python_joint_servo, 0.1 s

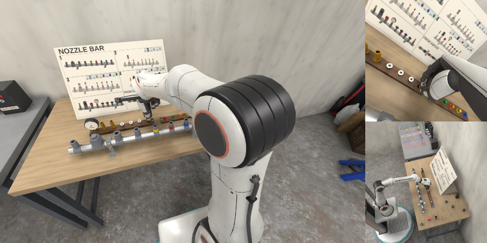R joints -16 7 109 -29 35 21, 646 147 60, 0 -1 -100, 100 -1 0, 9, tips 21 50 176, 33 83 178, 9 77 177, -14 58 88, -30 57 79. Torso joints 347. Base. Camera 20 134 597, 69 -20 -70, -28 -96 0
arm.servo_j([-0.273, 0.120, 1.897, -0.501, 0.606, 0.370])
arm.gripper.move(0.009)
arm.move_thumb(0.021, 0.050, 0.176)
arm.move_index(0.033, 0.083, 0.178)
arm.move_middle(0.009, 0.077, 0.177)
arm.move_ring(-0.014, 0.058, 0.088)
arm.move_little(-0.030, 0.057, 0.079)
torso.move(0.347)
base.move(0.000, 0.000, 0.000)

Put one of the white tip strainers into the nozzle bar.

arm.servo_j([-0.230, 0.050, 1.924, -0.452, 0.640, 0.288])
arm.gripper.move(0.000)
arm.move_thumb(0.022, 0.053, 0.176)
arm.move_index(0.033, 0.079, 0.177)
arm.move_middle(0.009, 0.076, 0.177)
arm.move_ring(-0.014, 0.058, 0.086)
arm.move_little(-0.030, 0.057, 0.078)
